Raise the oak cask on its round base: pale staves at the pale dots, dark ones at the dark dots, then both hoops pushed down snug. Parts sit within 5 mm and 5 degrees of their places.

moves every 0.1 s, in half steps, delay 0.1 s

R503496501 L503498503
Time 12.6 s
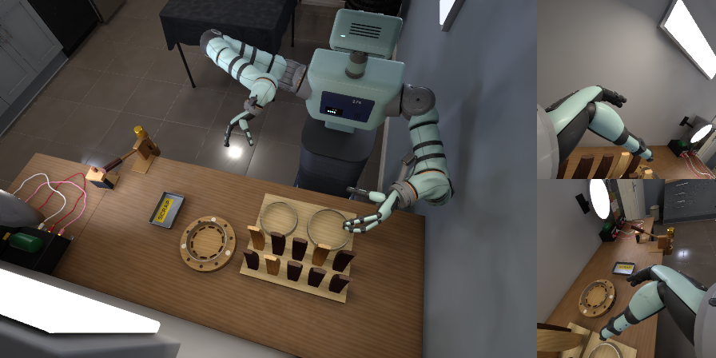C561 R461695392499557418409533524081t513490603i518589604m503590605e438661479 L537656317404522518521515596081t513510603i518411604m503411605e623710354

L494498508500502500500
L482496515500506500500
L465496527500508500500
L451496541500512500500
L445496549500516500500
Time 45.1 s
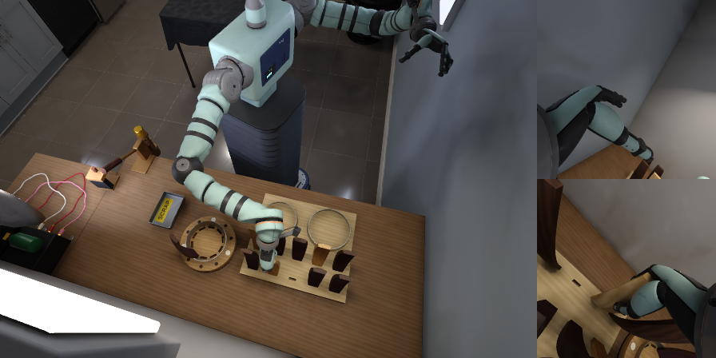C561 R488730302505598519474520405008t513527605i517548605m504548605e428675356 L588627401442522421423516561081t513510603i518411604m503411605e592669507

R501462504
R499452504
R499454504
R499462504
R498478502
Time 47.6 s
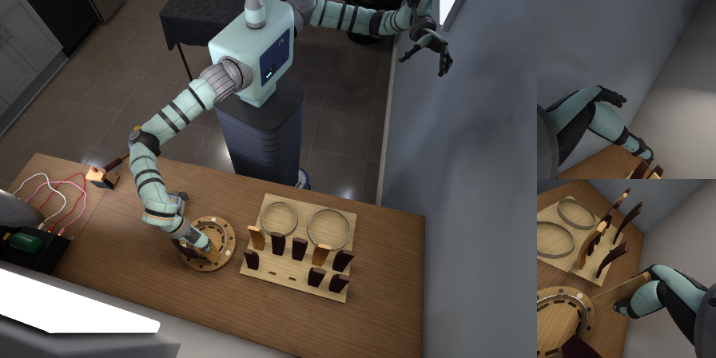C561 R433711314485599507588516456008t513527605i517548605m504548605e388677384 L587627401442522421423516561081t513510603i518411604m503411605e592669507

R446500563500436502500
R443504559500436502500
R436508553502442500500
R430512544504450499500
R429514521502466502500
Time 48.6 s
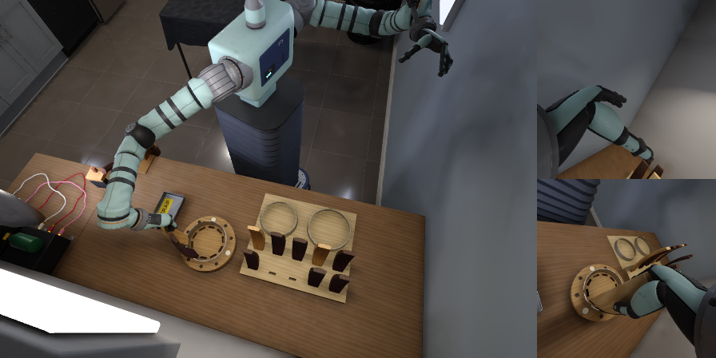C561 R402717325485599498597515517008t513527605i517548605m504548605e384679391 L587627401442522421423516561081t513510603i518411604m503411605e592669507

hold
hold
R498496502
hold
R500496502
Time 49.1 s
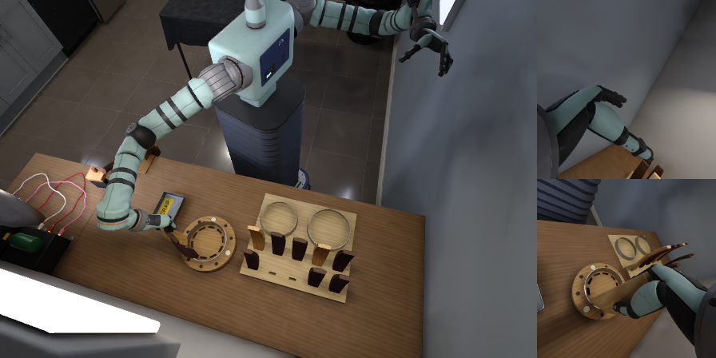C561 R402717325484599498597516517008t513527605i517548605m504548605e384679390 L587627401442522421423516561081t513510603i518411604m503411605e592669507

R505498503
R509500504
R511502504
R511506504
R507514505
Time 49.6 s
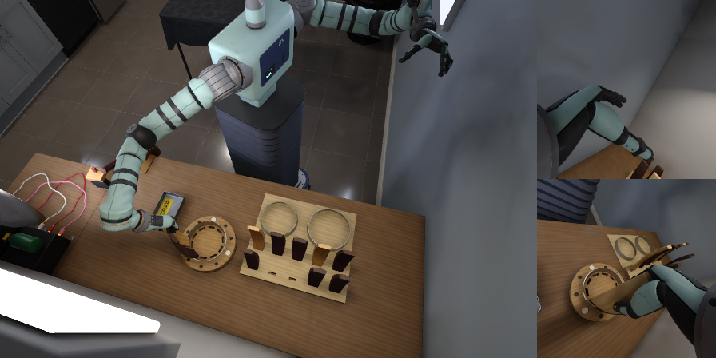C561 R404719325484599498597516517008t513527605i517548605m504548605e384680390 L587627401442522421423516561081t513510603i518411604m503411605e592669507

R505518503
R500516502e508522500
R499512504
R501508504
R501506504
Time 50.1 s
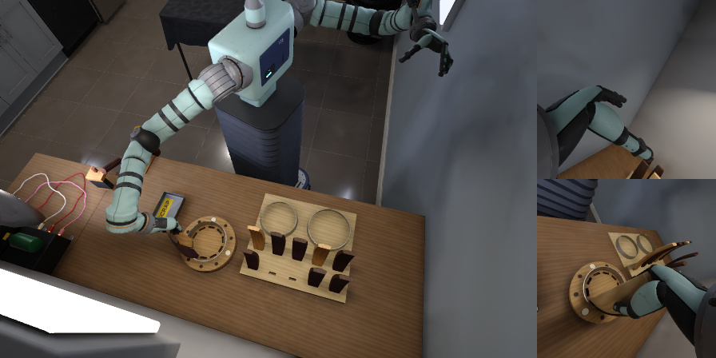C561 R405724325484599498597516517008t513527605i517548605m504548605e385684391 L587627401442522421423516561081t513510603i518411604m503411605e592669507

R500502502
R498502502
R499502504
R501500504
R500498502
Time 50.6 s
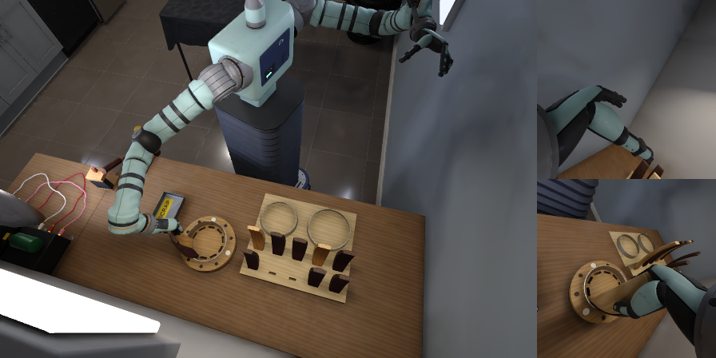C561 R405725325484599498597516517008t513527605i517548605m504548605e386686391 L587627401442522421423516561081t513510603i518411604m503411605e592669507

hold
hold
R499496504
hold
hold
R499496504
hold
R499496504
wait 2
R499502504
R499510504
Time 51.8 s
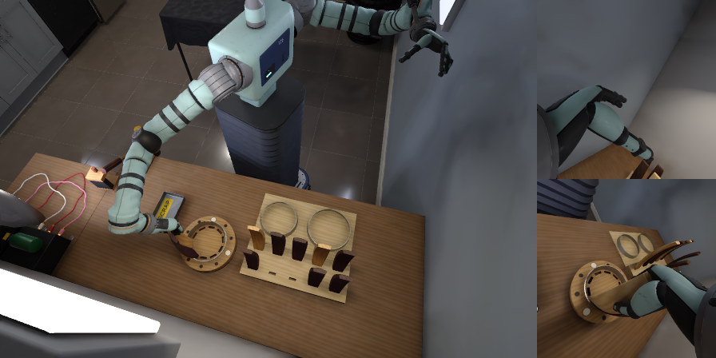C561 R405726325484599498597516517008t513527605i517548605m504548605e386686391 L587627401442522421423516561081t513510603i518411604m503411605e592669507

R501512504
R500512502
R500508502
R499502504t500511497i500494497m500496498
R499498504t500504499i500498499m500499499
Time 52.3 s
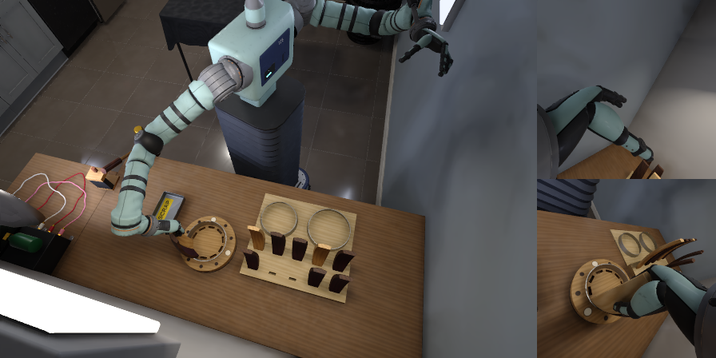C561 R405729325484599498597516517008t513527605i517548605m504548605e387688391 L587627401442522421423516561081t513510603i518411604m503411605e592669507

Rt500499500i500501500m500501500
Rt500499500i500501500m500501500
Rt500498500i500502500m500502500
Rt500498500i500503500m500503500
Rt500495500i500507500m500507500
Rt500491500i500510500m500510500
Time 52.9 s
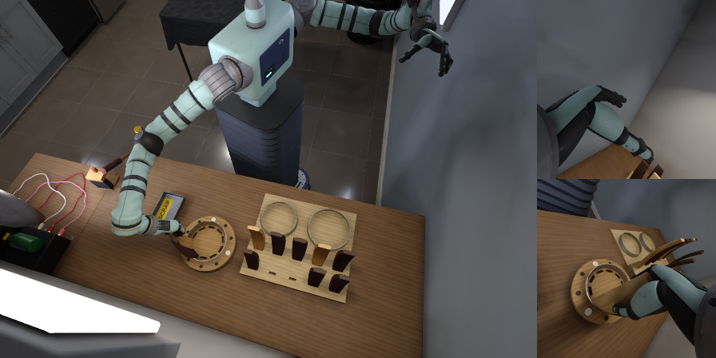C561 R405730325484599498597516517016t512523605i517552605m504552605e387688391 L587627401442522421423516561081t513510603i518411604m503411605e592669507

Rt500494500
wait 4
Rt500501500
hold
hold
R501474504t500498500i500502500m500502500
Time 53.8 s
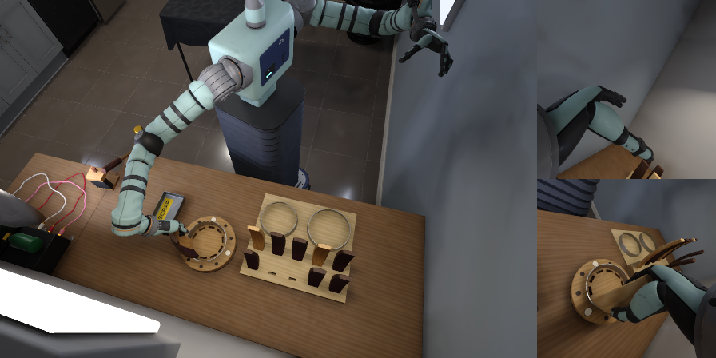C561 R405730325484599498597516517030t512518605i517560605m504560605e387688391 L587627401442522421423516561081t513510603i518411604m503411605e592669507

R503452503
R505432503
R509420502m500501500
R520430500
R533446493500504500500
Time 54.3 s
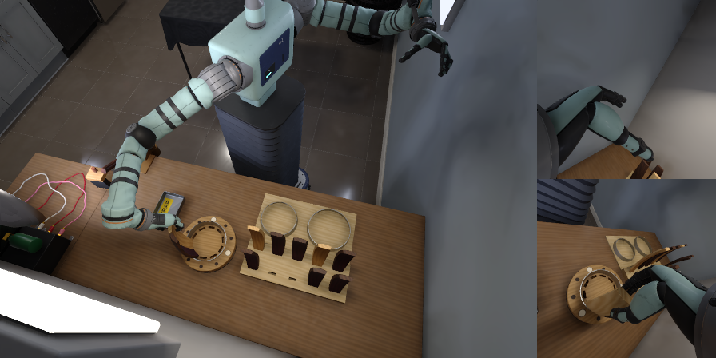C561 R407713325484599498597516517034t512516605i517562605m504562605e384677390 L587627401442522421423516561081t513510603i518411604m503411605e592669507

R552456483500526500500
R568462475500550498500
R574474474500566498500e506500491
R573486476500574498500e505502493
R573492476498576498500e505498493
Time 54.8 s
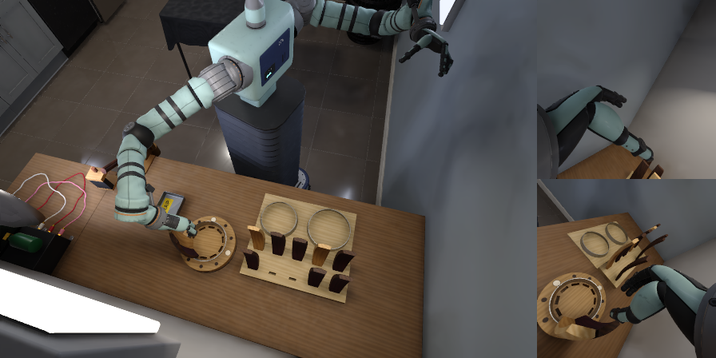C561 R425705318484599506594517470034t512516605i517562605m504562605e385673387 L588627401442522421423516561081t513510603i518411604m503411605e592669507

R573492476498576498500
R573490478498578498500
R573488478498578498500
R573486480498576498500
R574486482498576498500e540450457
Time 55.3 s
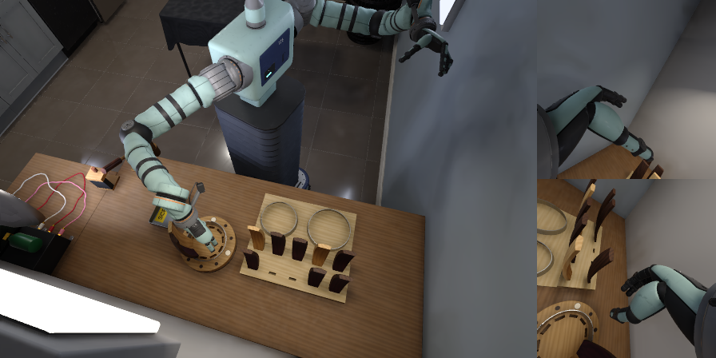C561 R446703312492599514550516415034t512516605i517562605m504563605e389663380 L587627401442522421423516561081t513510603i518411604m503411605e592669507

R574488484498578498500e551450452
R575492486498576498500
R571504489498572498500
R564520492498564500500
R546530496498542500500
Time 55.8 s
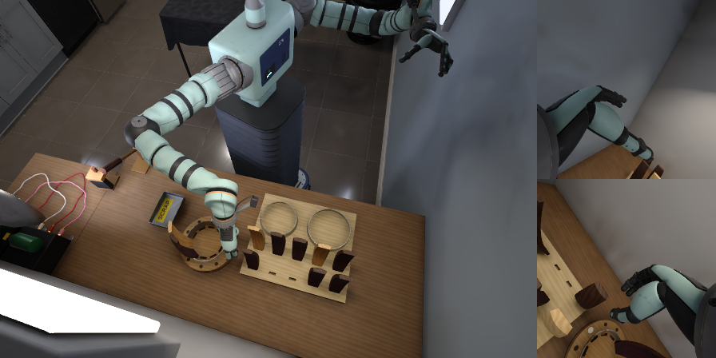C561 R466705308502599515484516403034t512516605i517562605m504563605e410643368 L588627401442522421423516561081t513510603i518411604m503411605e592669507

R524532499498520498500
R506520501500508498500
R498504502500502498500
hold
hold
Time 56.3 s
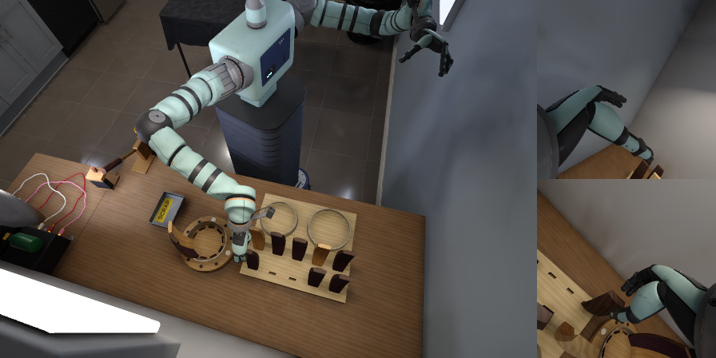C561 R470710307504599514475515404034t512516605i517562605m504563605e417638366 L587627401442522421423516561081t513510603i518411604m503411605e592669507

hold
hold
R501494504
R503494503
hold
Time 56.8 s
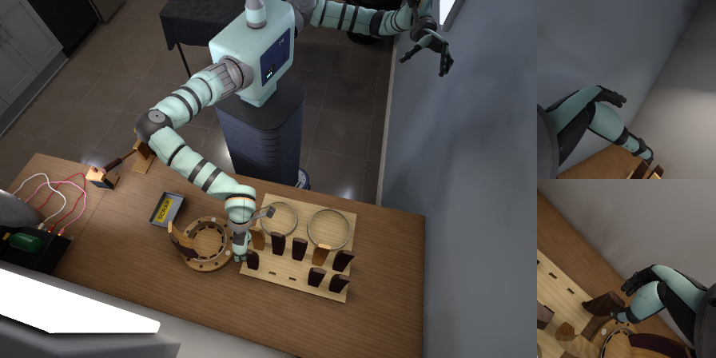C561 R470709307504599514475515404034t512516605i517562605m504563605e417638366 L588627401442522421423516561081t513510603i518411604m503411605e592669507

hold
hold
hold
R497512505
R497530505t500502500i500498500m500498500
R497548505502500500500t501505499m500499500e540480494
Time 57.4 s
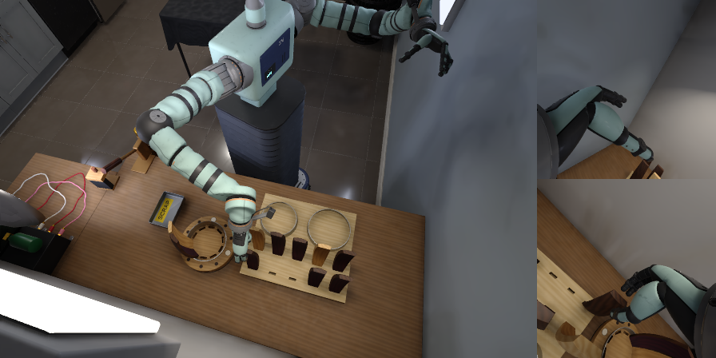C561 R470713307504599514475515404033t512516605i517562605m504562605e419637365 L587627401442522421423516561081t513510603i518411604m503411605e592669507

R497560503506502499500t500504500m500498500e561472491
R498558500506502499500e569478489
R498552500504500499500t500505499i500497499m500498499e561492489
R498538502t500504500i500495500m500495500e541502491
R499524504502500498500t500505500i500496500e523508493
